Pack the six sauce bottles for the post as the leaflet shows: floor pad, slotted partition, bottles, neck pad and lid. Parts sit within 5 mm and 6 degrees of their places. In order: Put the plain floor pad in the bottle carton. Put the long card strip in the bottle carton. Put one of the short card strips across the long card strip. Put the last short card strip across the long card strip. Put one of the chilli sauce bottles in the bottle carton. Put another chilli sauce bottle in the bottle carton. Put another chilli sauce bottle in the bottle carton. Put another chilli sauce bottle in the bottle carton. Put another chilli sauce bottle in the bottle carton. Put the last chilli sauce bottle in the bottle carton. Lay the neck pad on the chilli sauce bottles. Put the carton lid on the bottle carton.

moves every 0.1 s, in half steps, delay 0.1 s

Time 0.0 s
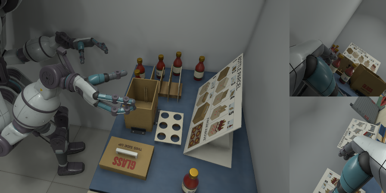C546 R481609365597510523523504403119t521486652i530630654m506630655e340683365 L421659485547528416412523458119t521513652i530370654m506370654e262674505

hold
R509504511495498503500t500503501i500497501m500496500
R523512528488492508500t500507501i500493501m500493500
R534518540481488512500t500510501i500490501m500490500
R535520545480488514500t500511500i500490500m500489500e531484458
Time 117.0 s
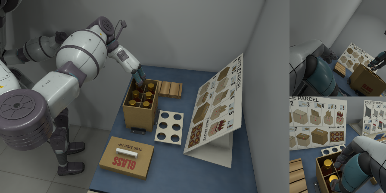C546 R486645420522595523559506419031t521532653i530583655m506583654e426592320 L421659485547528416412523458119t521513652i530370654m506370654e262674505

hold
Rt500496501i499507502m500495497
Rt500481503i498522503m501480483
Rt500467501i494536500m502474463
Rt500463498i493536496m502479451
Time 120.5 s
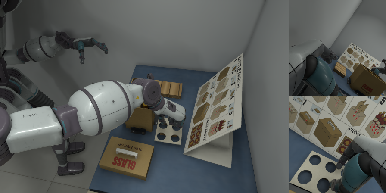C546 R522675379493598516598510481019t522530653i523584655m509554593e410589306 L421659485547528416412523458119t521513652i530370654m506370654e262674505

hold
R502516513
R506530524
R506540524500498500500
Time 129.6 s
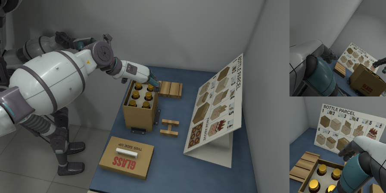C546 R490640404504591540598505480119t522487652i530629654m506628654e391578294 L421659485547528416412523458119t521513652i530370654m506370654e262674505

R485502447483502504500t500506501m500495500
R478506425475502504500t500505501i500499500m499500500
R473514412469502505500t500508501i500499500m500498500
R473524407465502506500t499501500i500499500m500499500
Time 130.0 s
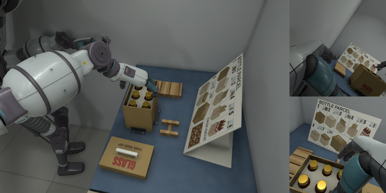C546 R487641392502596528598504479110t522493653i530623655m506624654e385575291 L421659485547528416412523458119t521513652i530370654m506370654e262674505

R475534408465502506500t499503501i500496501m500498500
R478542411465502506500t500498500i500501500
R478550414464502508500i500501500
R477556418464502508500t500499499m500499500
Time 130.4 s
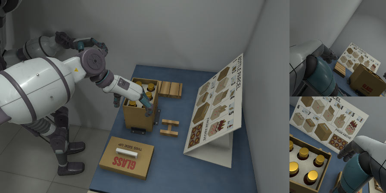C546 R482648372499600504597502477106t521495654i530621655m506622654e379574289 L421659485547528416412523458119t521513652i530370654m506370654e262674505

R478560422466504508500
R480564426468504506500
R483564432469502505500
R485554444473500503500
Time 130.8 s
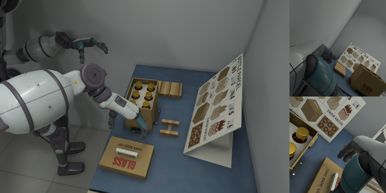C546 R477662353493598479597501474107t521494653i530621655m506622654e378575289 L421659485547528416412523458119t521513652i530370654m506370654e262674505

R488542460480500504500
R493524478
R498508493494500500500
hold
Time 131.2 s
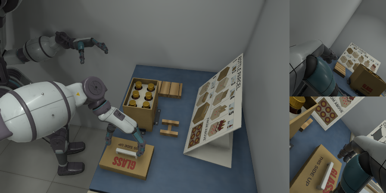C546 R475668347492595471597500474107t521494653i530621655m506622654e379576289 L421659485547528416412523458119t521513652i530370654m506370654e262674505

hold
R506524505
R510548509
R509558508
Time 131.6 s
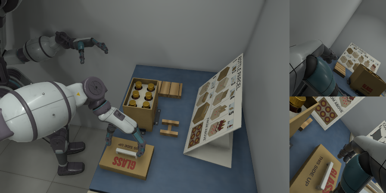C546 R476672348492595470597500474107t521494653i530621655m506622654e382578290 L421659485547528416412523458119t521513652i530370654m506370654e262674505

R506546502e517512507
R501526501e510502504
hold
hold
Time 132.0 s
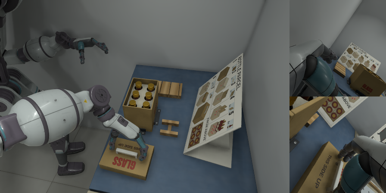C546 R477679348492595470597500474107t521494653i530621655m506622654e384580291 L421659485547528416412523458119t521513652i530370654m506370654e262674505

hold
Rt500503500i500499500m500498500
Rt500506500i500496500m500495500
Rt500506500m500495500
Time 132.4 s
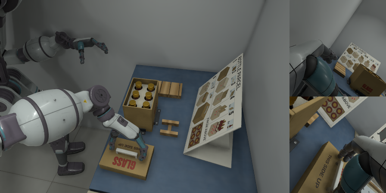C546 R477679348492595470597500474102t521497653i530620655m506620654e384580291 L421659485547528416412523458119t521513652i530370654m506370654e262674505

Rt500506500i500496500m500495500
Rt500506500i500497500m500495500
Rt500506500i500497500m500495500
Rt500506500i500497500m500495500
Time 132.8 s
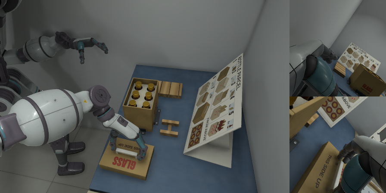C546 R477679348492595470597500474091t521504653i529615655m506614654e384580291 L421659485547528416412523458119t521513652i530370654m506370654e262674505

Rt500506500i500497500m500495500
Rt500500501i500496500m501500500
Rt500504500i500499500m500499500
Rt500510500i500497500m500498500
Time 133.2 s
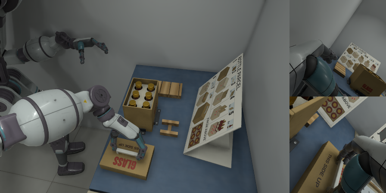C546 R477679348492595470597500474086t521506653i530613655m506612654e384580291 L421659485547528416412523458119t521513652i530370654m506370654e262674505

Rt501516500i500494501m500496500
R500496500i500491501m500495500
R500470500500496500500t500514500i500489501m500493500
R499438499501492501500
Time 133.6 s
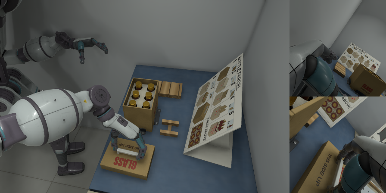C546 R477677348492595469597500475081t522510653i530614655m505609655e383579291 L421659485547528416412523458119t521513652i530370654m506370654e262674505

R497414495501480501500m501496499
R495404493500468500500m501498499
R495406493500462500500
R499412499500462500500
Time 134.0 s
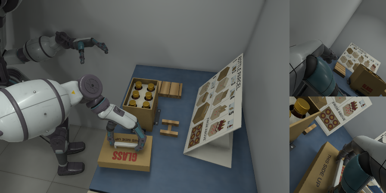C546 R476656347499595468600500498080t521510653i531613655m506607654e372571287 L421659485547528416412523458119t521513652i530370654m506370654e262674505

R500420506501462501500t502513499i498489500
R504426511501460501500
R504434520501460501500
R504440525503460500500
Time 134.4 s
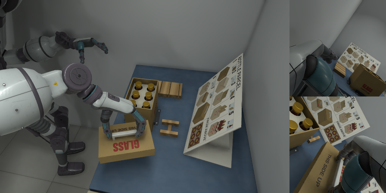C546 R477643349506595469598501522080t521510653i530613655m505607654e363566285 L421659485547528416412523458119t521513652i530370654m506370654e262674505

R505448531503462500500e481500497
R508452534500462500500e493502499
R511460542500460500500
R511466547501460501500
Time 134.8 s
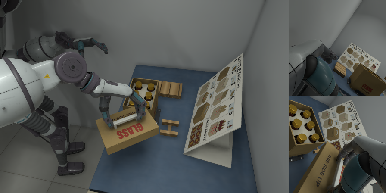C546 R479632358516595472586500552080t521510653i530613655m505607654e361565284 L421659485547528416412523458119t521513652i530370654m506370654e262674505

R513472554503462500500
R513478557501462501500
R514484560501460501500
R515490567501460501500
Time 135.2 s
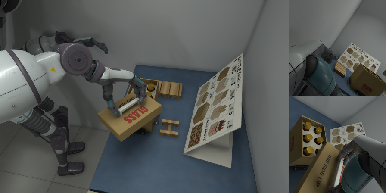C546 R481628368522595478570501571080t521510653i530613655m505607654e367567285 L421659485547528416412523458119t521513652i530370654m506370654e262674505

R516494573501462501500
R517500577501462501500
R519504581500462500500
R519508584501462499500
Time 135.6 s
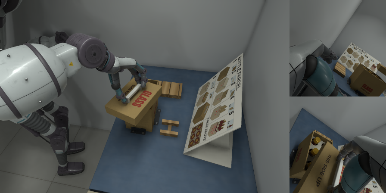C546 R485627384527595485548501588080t521510653i530613655m505607654e379571289 L421659485547528416412523458119t521513652i530370654m506370654e262674505

R519512587501462501500e575520529
R519516587501462501500
R519514575500468500500
R512516556500478500500
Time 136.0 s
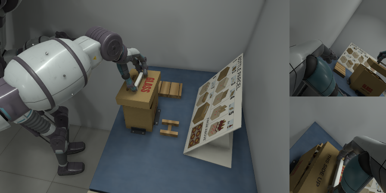C546 R489630402530595492524501597080t521510653i530613655m505607654e395576295 L421659485547528416412523458119t521513652i530370654m506370654e262674505

R506506529501488499500
R502502510
hold
hold
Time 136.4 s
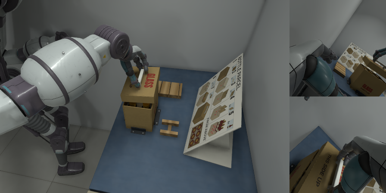C546 R490631406531595494519500598080t521510653i530613655m505607654e398577297 L421659485547528416412523458119t521513652i530370654m506370654e262674505

R503520500503504508500t502513500
R504540498504506514500
R504546498504506511500
R503538497
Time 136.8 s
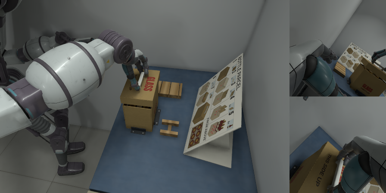C546 R490638406524597495522499598080t522510653i530613655m505607654e399579298 L421659485547528416412523458119t521513652i530370654m506370654e262674505

R501534499
R499538499
R500542500
R501542501t501514500i499491501
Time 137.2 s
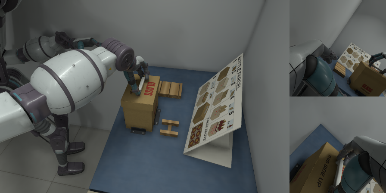C546 R490645406524597495522500598080t521510653i530613655m505607654e399581298 L420659485547528416412523458119t521513652i530370654m506370654e262674505

R501524501
hold
hold
R500504503
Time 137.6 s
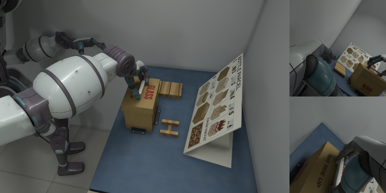C546 R490647405524597495522499597081t521509653i530614655m506607654e399582298 L421659485547528416412523458119t521513652i530370654m506370654e262674505

R501500501
hold
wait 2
R500500500500500500500
hold
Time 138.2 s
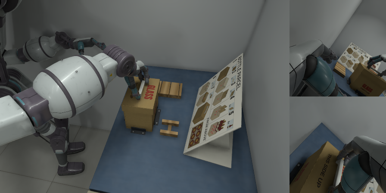C546 R490647405524597496522499597081t521509653i530614655m506607654e399582298 L421659485547528416412523458119t521513652i530370654m506370654e262674505

hold
hold
R500500500
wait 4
Rt500508500i500495500m500499500
Rt500501500i500499500m500499500
Rt500499500i500501500m500501500
hold
Rt500499500i500501500m500502500
Ri500501500m500502500
Rt500496500i500505500m500506500
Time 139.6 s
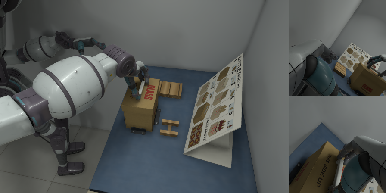C546 R490647405524597496522499597085t521507653i530616655m505609654e399581298 L421659485547528416412523458119t521513652i530370654m506370654e262674505

Rt500489500i500508500m500512500
Rm500510500
Rt500494500m501505500
Ri500499500
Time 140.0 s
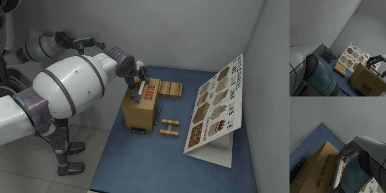C546 R490647405524597496522499597105t521497653i530624655m506619654e399581298 L421659485547528416412523458119t521513652i530370654m506370654e262674505

Ri500498500
R501490501t501500500i500497500
R500466503
R492442501500498500500i500498500
R476424494i500498500
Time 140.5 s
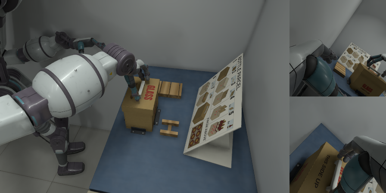C546 R490643406524597496522499598103t521497653i530621655m506619654e398580298 L421659485547528416412523458119t521513652i530370654m506370654e262674505

R455422487
R437428481
R425442476
R423446475499500501500
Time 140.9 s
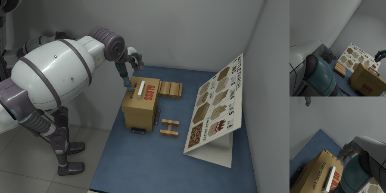C546 R480628403525597496522499598102t521497653i530619655m506619654e388574292 L421659485547528416412523458119t521513652i530370654m506370654e262674505

R429452477
R446460482
R465476488
R486490495
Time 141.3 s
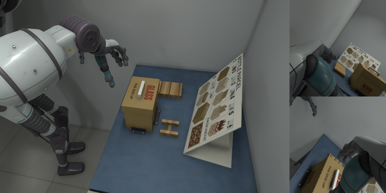C546 R467618398525597495522499598102t522497653i530619655m506619654e378570288 L421659485547528416412523458119t521513652i530370654m506370654e262674505

hold
hold
R500500500
hold
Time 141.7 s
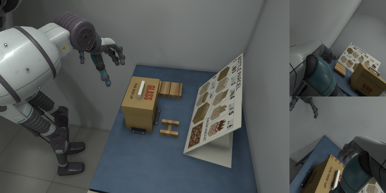C546 R466618398524597495522499598102t522497653i530619655m506619654e377569288 L421659485547528416412523458119t521513652i530370654m506370654e262674505

hold
hold
hold
hold
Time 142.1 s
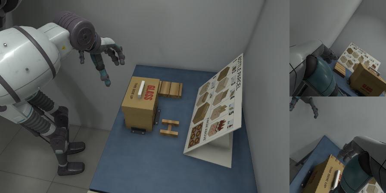C546 R466618398524597495522499598102t522497653i530619655m506619654e377569288 L421659485547528416412523458119t521513652i530370654m506370654e262674505

hold
hold
hold
hold
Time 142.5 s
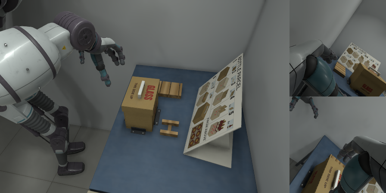C546 R466618398524597495522499598102t522497653i530619655m506619654e377569288 L421659485547528416412523458119t521513652i530370654m506370654e262674505

hold
hold
hold
hold
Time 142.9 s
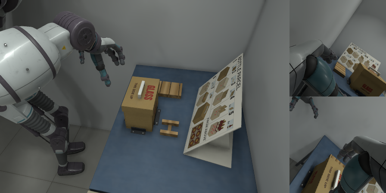C546 R466618398524597495522499598102t522497653i530619655m506619654e377569288 L421659485547528416412523458119t521513652i530370654m506370654e262674505

done
